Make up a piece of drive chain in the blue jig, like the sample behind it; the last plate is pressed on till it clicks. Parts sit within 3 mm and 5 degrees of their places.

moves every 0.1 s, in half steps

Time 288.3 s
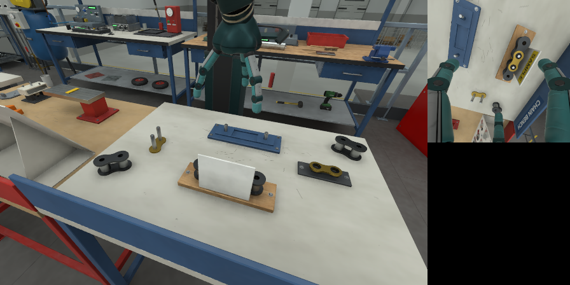C537 R511546360500600500452500412148t500416653i573542653m427542653e500469407

hold
R496504500500498500500t500506500i495497500m505497500
R488510500498494501500t500512500i490494500m510494500
R473526503496484500500t500511500i490494500m510494500
R456542505496472500500t500509500i491495500m509495500
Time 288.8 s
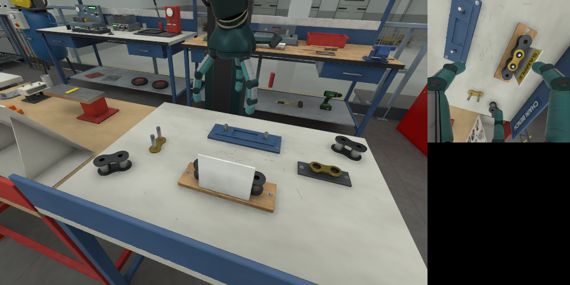C537 R507550360500600498459498409128t500428653i562536653m438536653e499470407

R434556511496460500500t500506500i491495500m509495500
R419564518498450501500t500505500i491495500m509495500
R409564525500444500500t500505500i491495500m509495500
R407566529502442499500t500507500i491495500m509495500
R412556525502446499500t500508500i491495500m509495500
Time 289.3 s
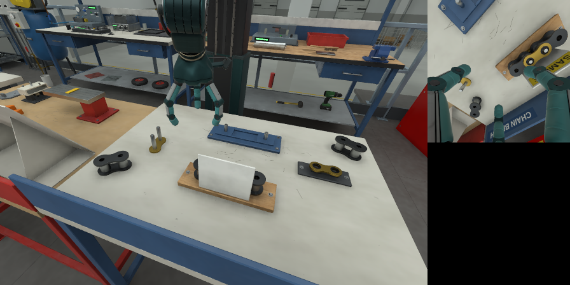C537 R486566365502600498504498400101t500437653i549529653m451528653e491483410

R422550523503450501500t500508500i490494500m510494500e473556524
R435540520503458501500t500508500i490494500m510494500
R445534518503464501500t500508500i490494500m510494500
R450528518501468502500t500508500i490494500m510494500e485540517
R455526519501470502500t500509500i489494500m511494500e489560528
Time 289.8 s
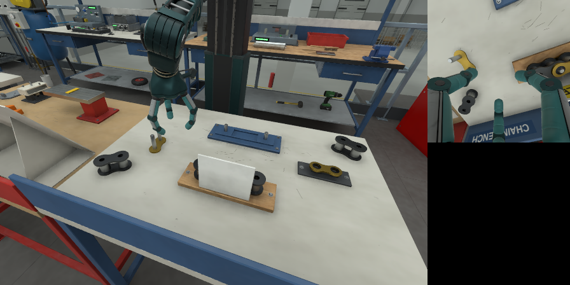C537 R470575371502600501537500407070t500450653i535520653m465520653e485494415

R455526522501470502500t500512500i489494500m511494500e489566535
R452526526501468502500t500512500i495497500m505497500e489566535
R446530530501464502500t500513499i495497499m505497499e489570545
R438534537498460501500t500509499i498499499m502499499e486578556
R442532539498460501500t500509497i486492495m514492495
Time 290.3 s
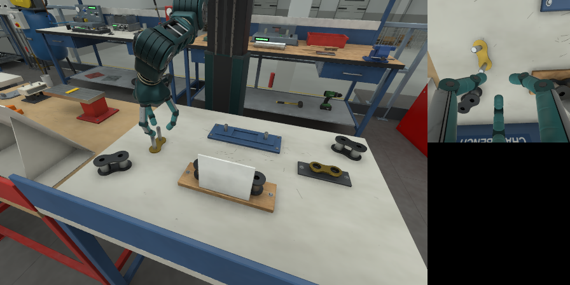C537 R456583378501600501564500423045t500467652i526515652m474515652e482511426

R451528538498464501500t500502500i498499500m502499500
R466520529498472501500t500502500i497499500m503499500
R480514517497482502500t500513496i487493494m513493494
R491508508t500501501i503502501m497502501
Rt500499502
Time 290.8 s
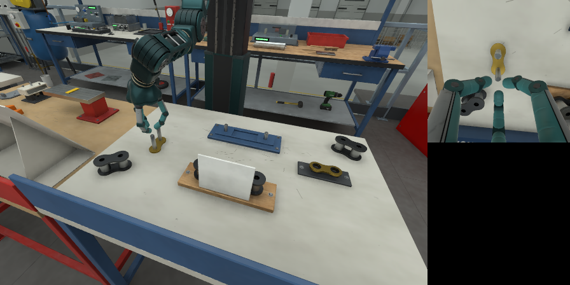C537 R449587384500600500577500436026t500475651i517510650m483510650e481522436

hold
R500500500
Rt500501500i501500501m499500501
R500504500t500506499i496498500m504498500
R500510500t500506500
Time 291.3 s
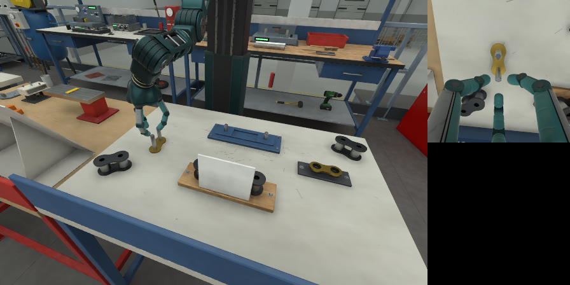C537 R449588384500600500577500436034t500475652i522513652m478513652e481522436

R500522500t500505500i495497500m505497500
R500532500t500505500i496498500m504498500
R498538501t500505500i496498500m504498500
R500536500t500505500i496497500m504497500
R499528498t500505500i496498500m504498500
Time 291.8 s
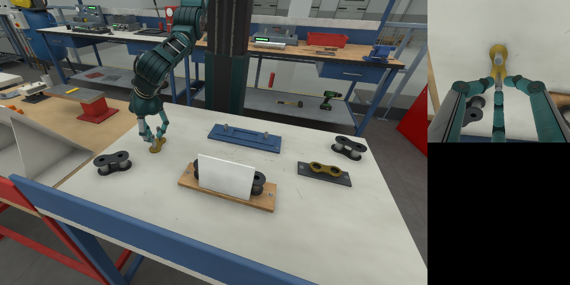C537 R449596384500600500577500436020t500483653i516509653m484509653e480520434

R500518500t500505500i496498500m504498500
R500508500t500505500i496497500m504497500
Rt500505500i496497500m504497500
Rt500500499i495497500m501500500
Rt500502499i498499499m503498499
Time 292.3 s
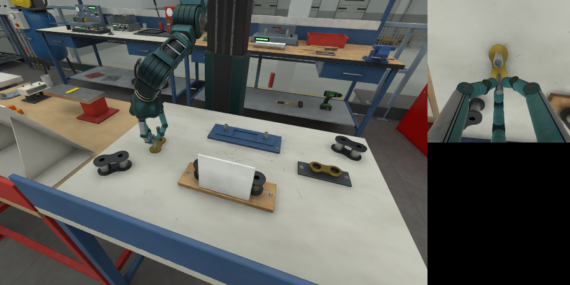C537 R449597384500600500577500436012t500487653i512507653m487508653e480519433

R500502500t500515492i482490488m519489488
Rt500527484i470483475m532481475
Rt500524485i472484477m530483476
hold
R500492500t500523485i472484477m531482475
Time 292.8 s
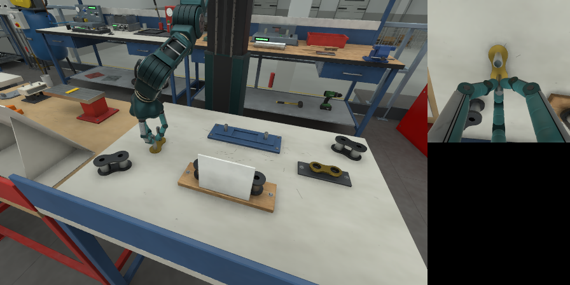C537 R449598384500600500577500436007t500490652i510506652m488507652e480519433

R500482500i471483477
R500472500t500524484i470483475m532481473
R500466500
R501468502t500526482i468482472m534480470
Rt500529479i465480467m537479465
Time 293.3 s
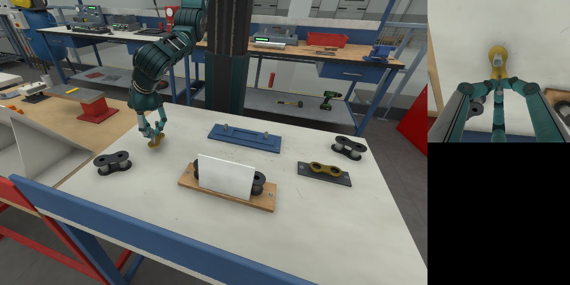C537 R449591384500600500577500436007t500490651i510506652m488507652e480521435

Rt500530478i464479465m538478463
hold
R499498498
R506496498502496499500
R516494499503492501500
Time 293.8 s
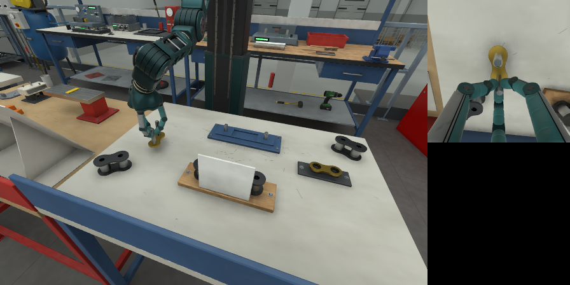C537 R450591384500600500578500437007t500490651i510506651m488507652e481521435

R537494498503484501500
R561494495503476501500
R585492491502466499500
R602490492502458499500
R611490496500454500500
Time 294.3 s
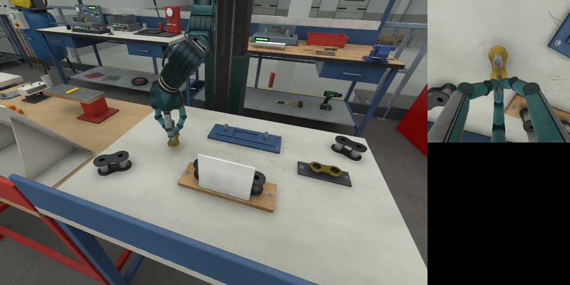C537 R469589382500600502592501461007t500490651i510506651m488507652e490526439

R613490499500454500500
R614490501500454500500
R613488502499454498500
R612488504499452498500t500521484m536479466
R611492507499452498500t500519485i467481467m533481468
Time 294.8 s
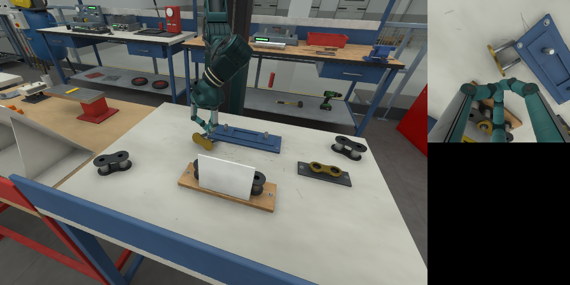C537 R498587382499600501600501502000t500499646i507504650m493504650e504532447

R611492510497454499500t500491507i501501503m498501503
R612492512496454498500t500493507i499500503m500500503
R608494521496452498500m501499502
R606496532497452499500t500501502i495497499m505497500
R591502546500456500500t500504498i492496496m507496496
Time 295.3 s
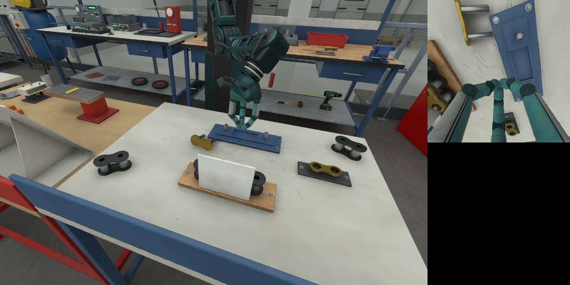C537 R526585388499600498591502542000t500493653i508505654m492505654e513535455

R557504537503470501500t500510494i486492491m513492491
R521504518t500504498i493496497m506497497
R501500502i494496497
hold
Rm505497497
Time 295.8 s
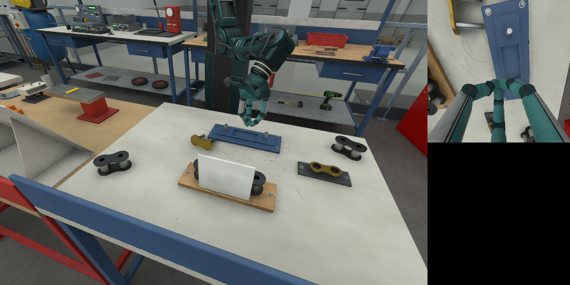C537 R531586392499600499586501550000t500493653i507504653m493504653e515536459

hold
R498500501t500504498i494497497
R489500502500504500500t500499499i499499498m501500498
R473502503500508500500t500490499i507504499m493504499
R448506505500516500500t500485500i512507499m489507500
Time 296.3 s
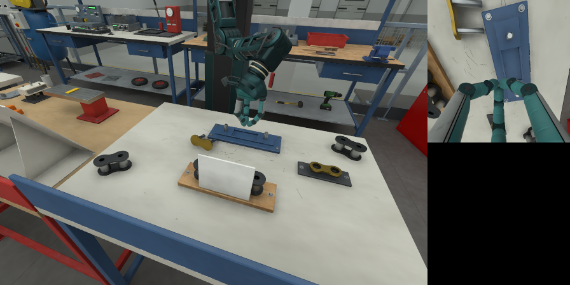C537 R528586392499600499588501547007t500488652i510506652m490506652e514537459

R424508508502524499500
R403510512502532499500
R392510512500536500500t500498500
R393516514500536500500
R405518511500532500500
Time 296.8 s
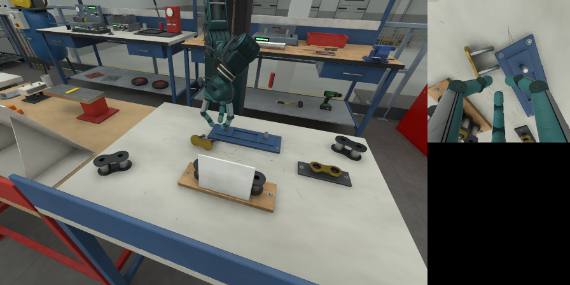C537 R502589395500600500598500520027t500478653i519511652m481511653e505539462

R424522511501526502500
R442522509501520502500
R461518506501514502500
R476512503500508500500
R489504502500504500500
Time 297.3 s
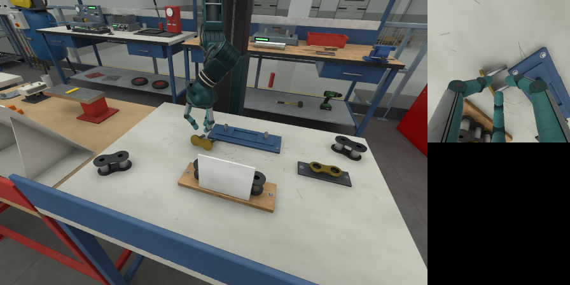C537 R491594397500600500600500506027t500478653i519511652m481511653e500540463

hold
hold
R502500499
Ri511506500
hold
hold
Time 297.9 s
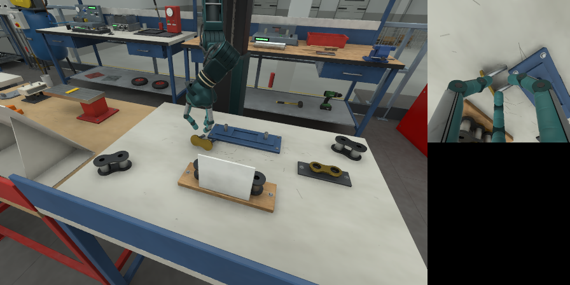C537 R491594397500600500600500506033t500478653i526515652m481511653e500540463

hold
hold
hold
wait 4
R498504508
R498510515
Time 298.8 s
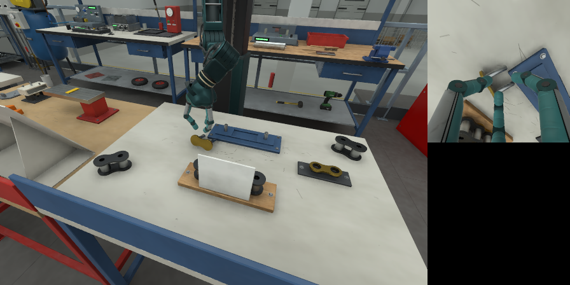C537 R491594398500600500600500506036t500478653i530517652m481511653e500540463

R497524521
R497536518
R497544514
R499542506
R500534500
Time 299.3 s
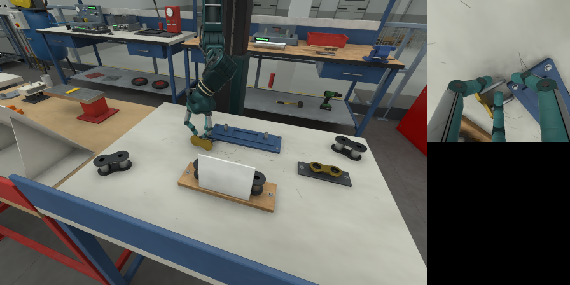C537 R490603401500600500600500506036t500478653i530517652m481511653e500541467

R502528499
R502520499
R500512500
R500506500
hold
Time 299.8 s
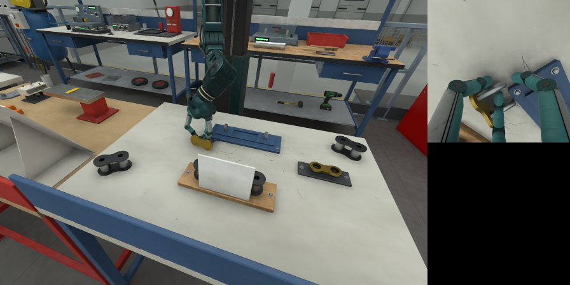C537 R490607401500600500600500506035t500478652i530517652m481511653e500541467

hold
Rt500504501m504498500
Ri501501500
hold
Rt500503500
Rt500502500i499500500m501499500
hold
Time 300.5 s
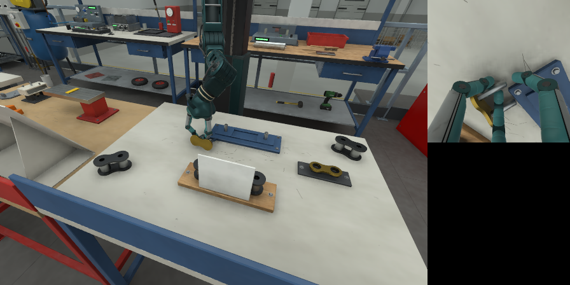C537 R490607401500600500600500506031t500481654i530517652m485509653e500541467

hold
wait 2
R498500497
R495498492
R494494487
R492490488500498500500
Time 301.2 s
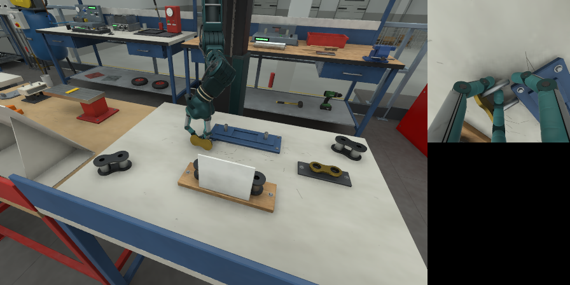C537 R489606399500600500600500506030t500482654i530517652m485508653e500541465

R495490492t500501500
R496492493t500502500
R498492497m501499500
R498492497t500502500m502499500
R497492495t500502500
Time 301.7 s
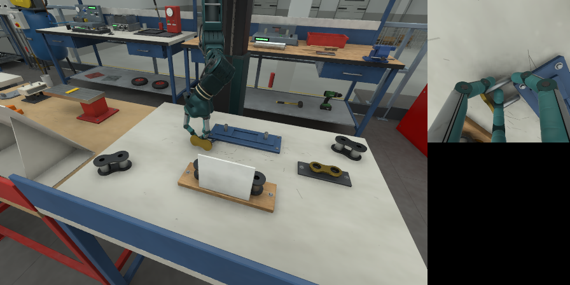C537 R488604398500600500600500507028t500484654i530517652m486508653e499540464

R497492495
R497492495t500502500m502499500
R497494495
R497494495m502499500
R497494495m502499500
